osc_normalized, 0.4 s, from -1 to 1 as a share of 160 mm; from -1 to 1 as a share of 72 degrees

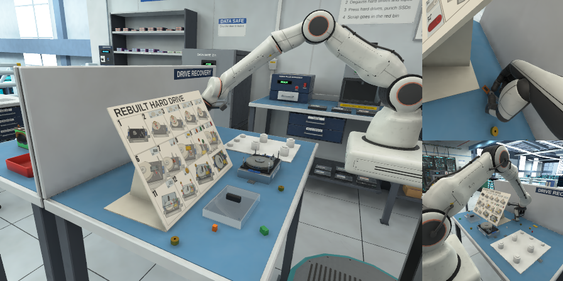R 769 244 1, 2 2 -100, 67 74 3, 1, tips 24 49 154, 26 81 156, 9 62 105, -14 57 93, -30 56 85. Base. Camera 218 1053 369, 45 -84 -31, -88 -48 4

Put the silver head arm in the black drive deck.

[-0.016, -0.010, 0.063, -0.001, 0.001, 0.007, 1.00, 0.004, 0.023, -0.005, 0.005, -0.019, -0.001, 0.001, 0.001, -0.034, 0.001, 0.005, -0.022, -0.003, 0.007, -0.027, 0.000, 0.000, 0.000]
